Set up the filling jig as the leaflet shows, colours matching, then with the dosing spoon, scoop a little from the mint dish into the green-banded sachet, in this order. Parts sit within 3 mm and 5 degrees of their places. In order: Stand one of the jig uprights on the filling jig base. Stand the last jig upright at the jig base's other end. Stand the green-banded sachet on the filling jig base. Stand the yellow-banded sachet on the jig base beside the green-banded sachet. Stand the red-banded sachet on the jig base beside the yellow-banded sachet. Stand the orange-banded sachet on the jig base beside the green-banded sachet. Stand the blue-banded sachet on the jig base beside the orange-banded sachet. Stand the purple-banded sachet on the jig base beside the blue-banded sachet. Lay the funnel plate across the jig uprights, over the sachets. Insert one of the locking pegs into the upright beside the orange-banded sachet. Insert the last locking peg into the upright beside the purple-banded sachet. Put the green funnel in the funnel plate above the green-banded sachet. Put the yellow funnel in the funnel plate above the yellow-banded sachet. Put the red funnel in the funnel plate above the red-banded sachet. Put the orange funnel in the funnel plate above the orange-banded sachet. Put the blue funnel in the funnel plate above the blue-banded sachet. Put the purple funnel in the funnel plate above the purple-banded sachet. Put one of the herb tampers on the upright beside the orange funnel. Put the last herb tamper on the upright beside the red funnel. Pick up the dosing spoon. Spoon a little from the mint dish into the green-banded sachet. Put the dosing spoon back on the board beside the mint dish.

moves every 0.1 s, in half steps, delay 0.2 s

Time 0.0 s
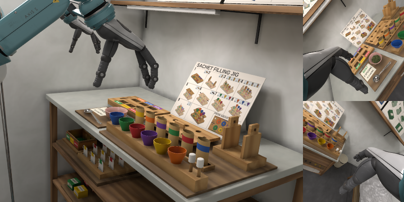C515 R489539428500600500594500533096t515488623i521606624m504606625e409530406 L429547618500600500406500467096t515512623i521394624m504394625e343534614

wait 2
R500498500e504504498 L500498500e505506503
Re510510497 Le508512506
Re512514496 Le513518509
Re516518494 Le515520510
Re518520496 L500498500e518524513
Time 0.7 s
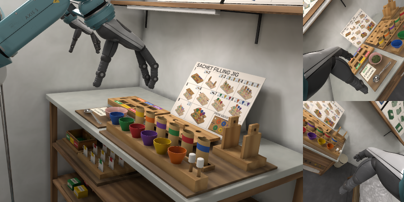C515 R489539428500600500594500533096t515488623i521606624m504606625e411532405 L429547618500600500406500467096t515512623i521394624m504394625e344536615

Re521520495 Le521526512
Re521520495 Le521526512
Re521520495 Le521524512
Re519518494 L500500500e521522512
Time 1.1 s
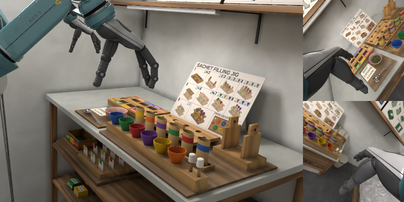C515 R489539429500600500594500533096t515488623i521606624m504606625e415536404 L429547618500600500406500467096t515512623i521394624m504394625e348542617

R500500500e516516494 Le519520511
R500502500e514514498 Le515516506
Re508510499 L500502500e511512505
Le506506502
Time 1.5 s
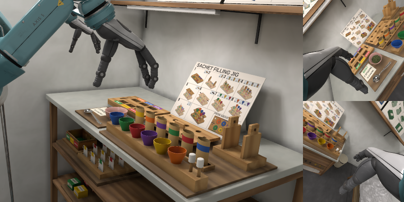C515 R489539428500600500594500533096t515488623i521606624m504606625e418540403 L429547618500600500406500467096t515512623i521394624m504394625e352546619

hold
hold
hold
hold
B502500505
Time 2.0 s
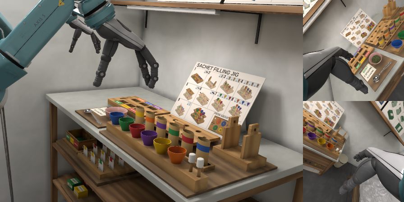C515 R489539428500600500594500533096t515488623i521606624m504606625e419540403 L429547618500600500406500467096t515512623i521394624m504394625e353547620

L500500500 B505499514
B509499525
B513499534
B516499543
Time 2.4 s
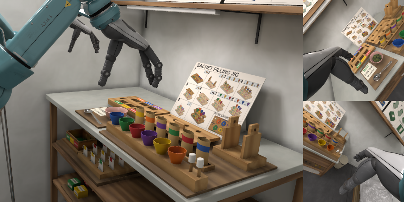C515 R494539435500600500593500537096t515488623i521606624m504606625e425540406 L426547621500600500407500463096t515512623i521394624m504394625e350547620

B519498551
B522498558
B524499564
B526499570
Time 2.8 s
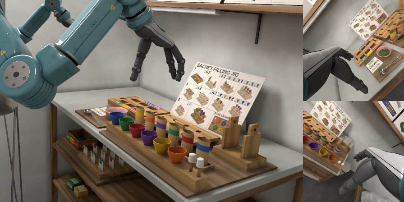C515 R511539460500600500586500551096t515488623i521606624m504606625e448540422 L415547634500600500414500449096t515512623i521394624m504394625e340547621

B528498574
B528498576
B529499577
B529499577
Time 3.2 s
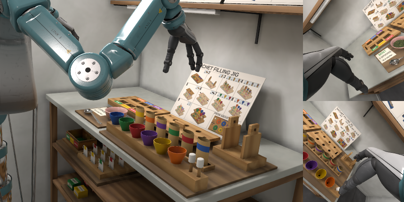C515 R529539502500600500572500569096t515488623i521606624m504606625e476540450 L396547649500600500428500431096t515512623i521394624m504394625e325547619

B528498576
B527498573
B526499569
B524499564
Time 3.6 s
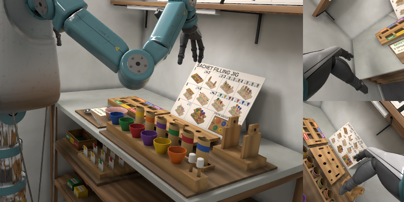C515 R536539548500600500554500584096t515488623i521606624m504606625e497540485 L372547660500600500446500416096t515512623i521394624m504394625e311547614

B521499557
B518498550
B515498542
B512499533
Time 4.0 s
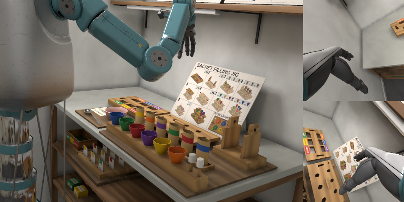C515 R534539585500600500537500593096t515488623i521606624m504606625e507540515 L353547665500600500463500407096t515512623i521394624m504394625e301547608

B509499524
B505499514
hold
hold
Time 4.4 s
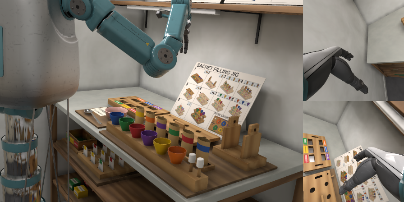C515 R532539600500600500530500595096t515488623i521606624m504606625e510540528 L344548665500600500470500405096t515512623i521394624m504394625e297547605

hold
hold
hold
hold
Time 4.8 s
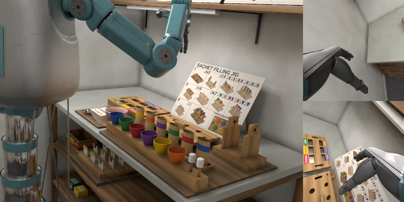C515 R532539599500600500530500595096t515488623i521606624m504606625e510540528 L344547665500600500470500405096t515512623i521394624m504394625e297547605

hold
R510496485500504500500t500504501i500497501m500496500e507492480 L512508496502506497500
R522496469500510500500t500509501i500491501m500491500e511486461 L523518495505514493500
R537512448500518500500t500510501i500489501m500488500e499502450 L534524490507518493500
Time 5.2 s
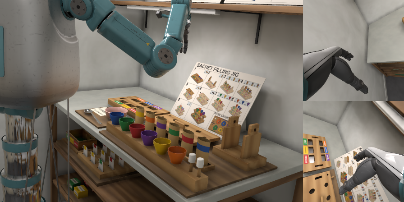C515 R533539599500600500531500595096t515489623i521605624m504606625e511540527 L345548665501600501468501405096t515512623i521394624m504394625e297547604

R549532432500522500500t500513500i500488500m500488500 L540526489509520491500
R556544422500524500500t500512500i500489500m500488500 L543530489509522491500
R559546417500526500500t500503500i500499500m500499500 L543530489510524490500
R560546415498528499500t500515500i500490500m500494500 L541530490510524490500
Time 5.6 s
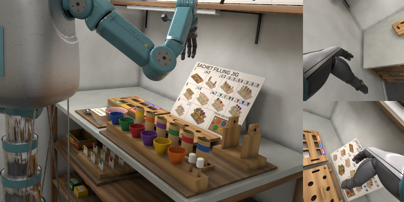C515 R542544585500600501545500589071t515504624i521590626m504591625e508543516 L353554663507600506455508411096t515512623i521394624m504394625e298552599

R559546417498528499500t500504500i500496500 L541530490510522490500
R559546417498528499500i500497500 L541532490509522491500
R559546417498528499500t500508499i500495499m500496499 L541530490509522491500
R559548417498526499500t500498500i500500499m500499500 L541530490508522489500
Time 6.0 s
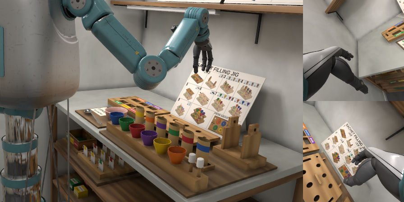C515 R555554567500600501562500579059t515511625i521584626m504585625e501549507 L363560661515598511441518421096t515512623i521394624m504394625e299557593

R559548417500526500500i500501500 L541530487508524489500
R559546417500528500500 L540530489509524491500
R559546417498528499500 L541532490509522491500
R557550420498526499500 L543530491510522490500
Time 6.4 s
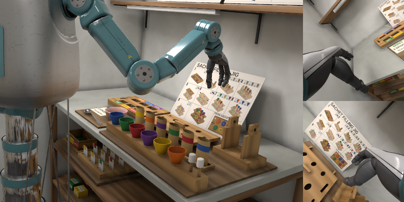C515 R568564549500600501576500565059t515510625i521584625m504584625e496551503 L372566659524596513430527433096t515512623i521394624m504394625e300559589

R553554425498524499500 L541530490510522490500
R542554441498520499500 L541530490510522490500
R528552461498514499500 L541532490507524490500
R514540483 L541530490507524490500
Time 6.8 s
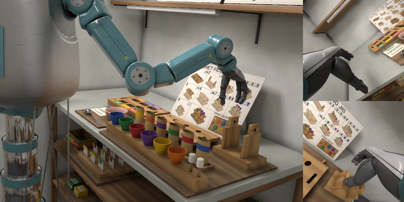C515 R578575533500600500586500550060t515509625i521584626m504584625e495552501 L381573657533593515423536448096t515512623i521394624m504394625e302561587

R506524495 L540530492510522490500
R501512498 L541530490510522490500e523508499
R500506500 L541530490509522491500
L539528491509522491500
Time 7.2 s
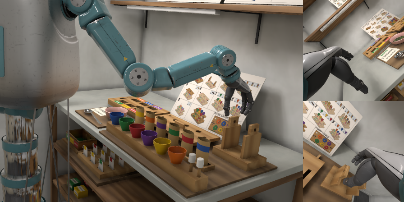C515 R580581531500600500588500548060t515509625i521584626m504584625e494553501 L390579655542589514418545464096t515512623i521394624m504394625e306563587

L533524494507518493500
R499500502 L522516496505512493500
L512510496502508497500
L507506497501504498500
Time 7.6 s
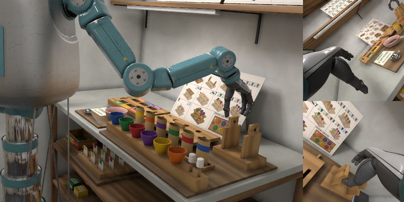C515 R580581531500600500588500548060t515509625i521584626m504584625e494553501 L398584653549586513417551478096t515512623i521394624m504394625e310563589

hold
L503500500
hold
L500500500
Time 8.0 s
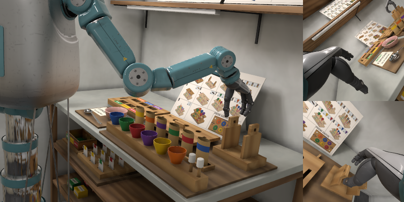C515 R580581531500600500588500548060t515509625i521584626m504584625e494553501 L399585653550586512417551479096t515512623i521394624m504394625e311564589

hold
R500502500
R500514500500502500500
R498526499
R498532499
R498530499
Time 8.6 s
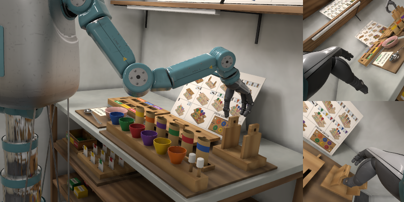C515 R580583531500600500588500547060t515509625i521584626m504584625e493553501 L399585653550586512417551479096t515512623i521394624m504394625e311564589

R500520500
hold
R500500500
Rt500503500i500498500m500497500
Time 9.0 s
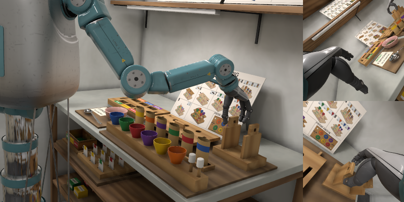C515 R580589531500600500588500547060t515509625i521584626m504584625e492554502 L399585653550586512417551479096t515512623i521394624m504394625e311564589

Rt500508500i500492500m500492500
Rt500512500i500488500m500488500
Rt500511500i500488500m500488500
Rt500502500i500498500m500499500
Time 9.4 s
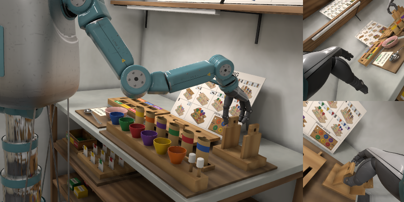C515 R580588531500600500588500547046t515516625i521577626m504577625e492554502 L399585653550586512417551479096t515512623i521394624m504394625e311564589

Rt501513497i500492498m500496498
Rt502525492i499483495m500493497
Rt503534488i499477493m500488496
Rt503530490m500492498
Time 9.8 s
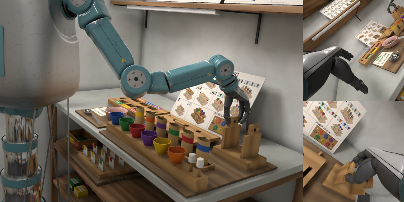C515 R580588531500600500588500547032t515524624i521573625m504569624e492554502 L399585653550586512417551479096t515512623i521394624m504394625e311564589

Rt504530490i499472492m500494499
Rt505529490i499473492
Rt504525492i499477494m500499501
Rt504518495i500480495m500502501
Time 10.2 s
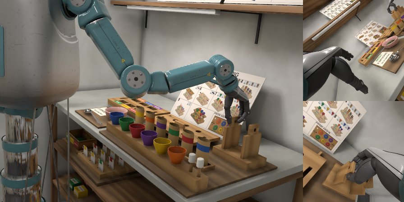C515 R580588531500600500588500547026t514526623i521574625m504560622e492554502 L399585653550586512417551479096t515512623i521394624m504394625e311564589

R500498500t503511498i500485497m500505502
R500480500t502506499i500489498m500506502
R499456502t502503500i499491499m500505502
R491430513t502503499i499492499m500504501
R479418529t502505499
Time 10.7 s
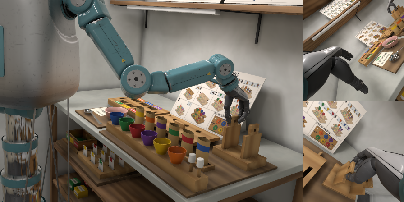C515 R580586531500600500588500547030t515524624i522573626m504565624e493554501 L399585653550586512417551479096t515512623i521394624m504394625e311564589

R462432554t501507499i499492499m500501500
R445456574t501512498i499490498m500499500
R434480586t501518496i499486497m500496499
R433492590
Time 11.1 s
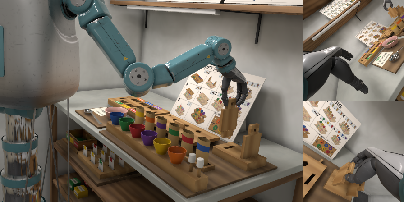C515 R574571539500600500588500547033t516522624i521572626m504568625e493554502 L399585653550586512417551479096t515512623i521394624m504394625e311564589

R432502592i500485497m500496499
R433504590t503515497i500487497m500499500
R433504590t503512497i500488497
R432504592t503509499i499490498m500502501
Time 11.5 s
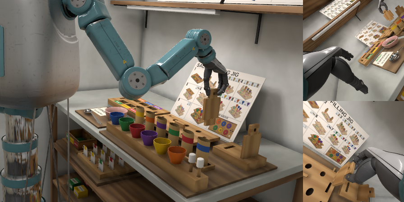C515 R560570558500600500588500547029t514524624i521573626m504563624e490558509 L399585653550586512417551479096t515512623i521394624m504394625e311564589

R432504592t502507499i499491498m500503501
R432506592t501506499
R433504590t501506499i500492499
R432504589t501506499i500493499
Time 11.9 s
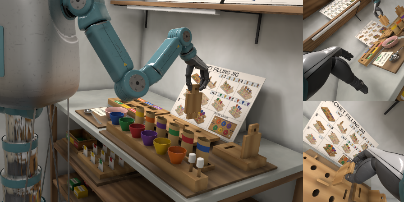C515 R545571578500600500588500547031t515522625i521572626m504566625e488561518 L399585653550586512417551479096t515512623i521394624m504394625e311564589

R432504589t501507499i500492499
R432506592502500501500
R432504592
R432504592t501507499i499493499
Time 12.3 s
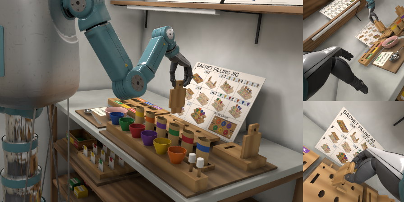C515 R531572597500600500588500547032t515522625i522572626m504566625e485563532 L399585653550586512417551479096t515512623i521394624m504394625e311564589

R433504590t501506499i499494499m500501500
R433504590
R432504589t501505499
R431504591
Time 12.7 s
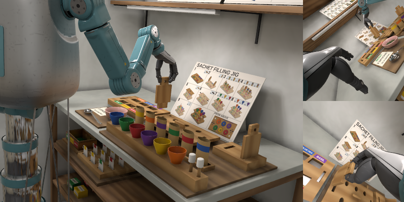C515 R516573617500600500588500547033t515522625i521572626m504567625e479563547 L399585653550586512417551479096t515512623i521394624m504394625e311564589

R431504591t501507499i500493498e481478565
R432504592t501510498i500491498m500499500e496468561
R433506590t501512498i500490498m500498500e503460561
R433506590t501514497i499489497m500497499e492458566
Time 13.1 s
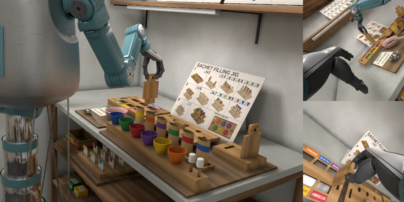C515 R502574636500600500588500547033t515521625i521572626m504567625e474558562 L399585653550586512417551479096t515512623i521394624m504394625e311564589

R435504588e471458568
R432504589t502512498i499489498m500499500e452456571
R431504591t502511498i500490498m500501500e445448571
R432506589502498501500e450438570
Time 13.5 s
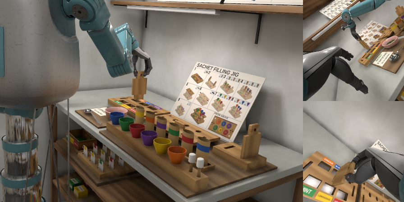C515 R488575656500600500588500547031t515523624i521572626m504564624e469548576 L399585653550586512417551479096t515512623i521394624m504394625e311564589

R442506574t502510498e465434559
R457510558t502509498i499490498e475438546
R476512534e485458528
R488514516t502510498e494480513
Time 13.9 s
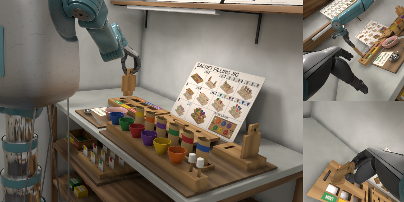C515 R474576673500600499588500547031t515523624i522572626m504565624e460534589 L399585653550586512417551479096t515512623i521394624m504394625e311564589

R497512505t502512498i499489498m500499500e501494506
R499506502t502513497i499488497e505498503
hold
R500500500t501512498
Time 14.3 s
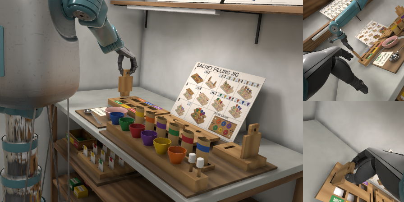C515 R472579676500600500588500547031t516523624i521572626m504565624e460531591 L399585653550586512417551479096t515512623i521394624m504394625e311564589

Ri500489498
hold
hold
R497504498t501509498i500490498m500501500
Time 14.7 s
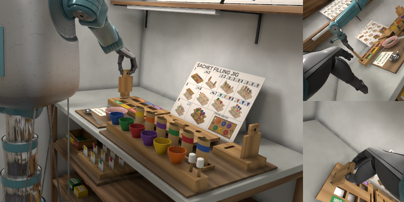C515 R472579676500600500588500548031t515523624i521572626m504565624e460531591 L399585653550586512417551479096t515512623i521394624m504394625e311564589

R493510495501498498500t501508498
R495516497t501507499i499491499e506508495
R500520497e508500499
R501524498t502511498i499489498e504496501
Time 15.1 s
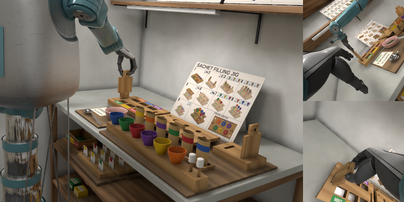C515 R471580676500600501588499548031t515523624i522572626m504565624e460533590 L399585653550586512417551479096t515512623i521394624m504394625e311564589

R500528500t502510498i500490497e502496501
R500524500t502509499i500491498e500496503
R500516500t501508499i500492499m500501501e500498503
R500508500t501509498i500491498e503498502
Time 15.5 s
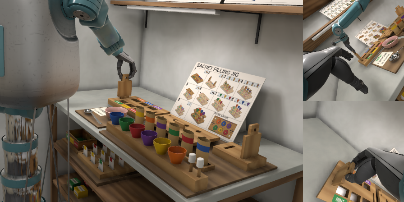C515 R471586676501600501588499548032t515522625i521572626m504566624e461532590 L399585653550586512417551479096t515512623i521394624m504394625e311564589

R500504500e503496502
Rt501507499i499492498e502498501
R500500500i499493499
Rt501510498i499491498m500499499
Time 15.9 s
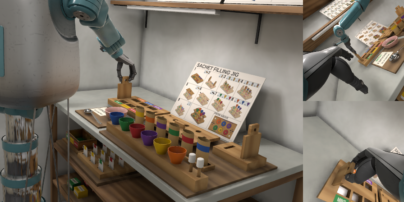C515 R471588676501600501588499548032t515522624i522572626m504567625e461532591 L399585653550586512417551479096t515512623i521394624m504394625e311564589

Rt501511498
Rt501508499i500493499
Rt500502500i500498500m500501501
Rt500499500i500501500
Rt500498500i500501500m500502501
Rt500498500i500502500m500503500
Rt500497500i500502500m500504500
Rt500495500i500505500m500508500
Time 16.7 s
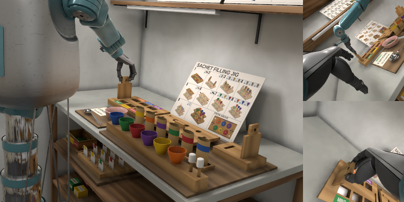C515 R471588676500600501588499548035t515520625i521574626m504567625e461532591 L399585653550586512417551479096t515512623i521394624m504394625e311564589

Rt500492499i500508499m500512500
Ri500506499
Rt500496500i500503500
Rt500499500
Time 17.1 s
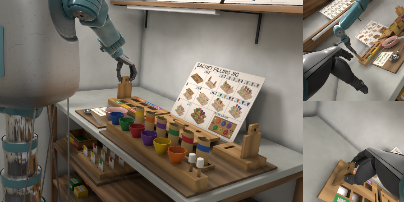C515 R471588676500600501588499548050t515514624i521580626m504578625e461532591 L399585653550586512417551479096t515512623i521394624m504394625e311564589

hold
Ri500499500
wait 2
R500482500
R502460497t500497500i500503499m500503500
R517444480
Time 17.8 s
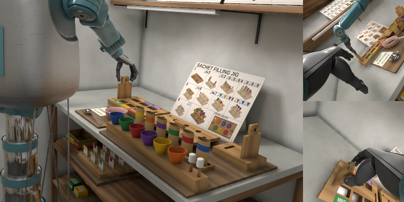C515 R471587676500600501588499548054t515512624i521581626m504581625e462532591 L399585653550586512417551479096t515512623i521394624m504394625e311564589

R533442457i500503500
R550462433
R562484416e589538433
R567498410
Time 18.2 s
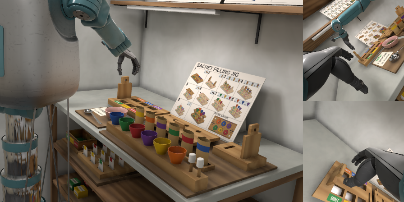C515 R476576670501600502588499548059t515510624i521585625m504584625e474536584 L399585653550586512417551479096t515512623i521394624m504394625e311564589

R568502411
R568502411
R567504410
R567504410
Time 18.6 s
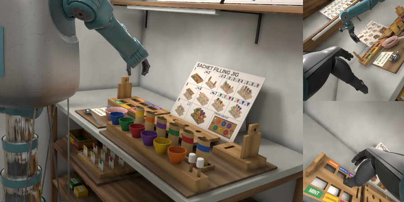C515 R490575651501600502587499548060t515509624i521585625m504584625e491543567 L399585653550586512417551479096t515512623i521394624m504394625e311564589

R568504411e561494411
R568502411e559486410
R567502413e553480408
R565502412
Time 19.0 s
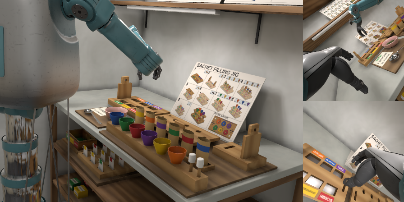C515 R504576632501600501587499548060t515509624i521585625m504584625e504543547 L399585653550586512417552479096t515512623i521394624m504394625e311564589

R565502412
R567504410
R568502411
R567502413
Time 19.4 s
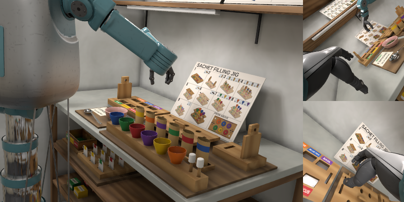C515 R518576613500600501588499548060t515509624i521585625m504584625e514535526 L399585653550586512417552479096t515512623i521394624m504394625e311564589

R564502413e532386420
R560500420497502500500e530358440
R553500429e522330479
R553502432500500500500
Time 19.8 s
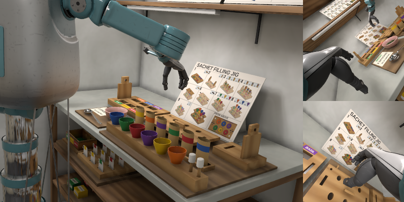C515 R532577594501600501588499548060t515509624i521585625m504584625e521512508 L399585653550586512417552479096t515512623i521394624m504394625e311564589

R560500422
R567498413
R568500408
R568502408
